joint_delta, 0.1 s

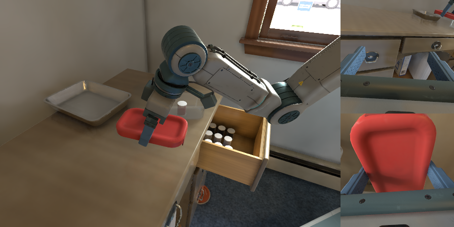R joints 26 18 98 4 -108 31, 627 -410 846, 25 -24 -94, 58 81 -5, 97. L joints 36 12 46 97 -78 89, 745 185 803, 34 -94 -7, -93 -35 11, 110. Torso joints 701. Camera 721 -43 1155, -29 -76 -58, -94 35 2

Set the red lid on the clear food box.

R433607587611495495490 L500500500500500500500
